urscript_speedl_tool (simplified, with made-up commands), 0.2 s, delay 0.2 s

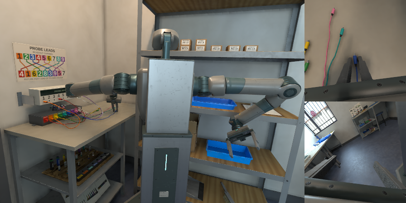R 508 416 803, -25 33 -91, -69 60 41, 128. L -339 419 1537, -1 86 50, 100 0 2, 22. Base. Camera 1235, 1 20 98, 100 -4 0

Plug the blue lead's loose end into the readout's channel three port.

right: speedl(in_tool([0.000, 0.000, 0.000, 0.00, 0.00, 0.00]), a=5)
right: rq_move(0)
left: speedl(in_tool([0.000, 0.000, 0.000, 0.00, 0.00, 0.00]), a=5)
left: rq_move(255)
set_base([0.000, 0.000, 0.00])
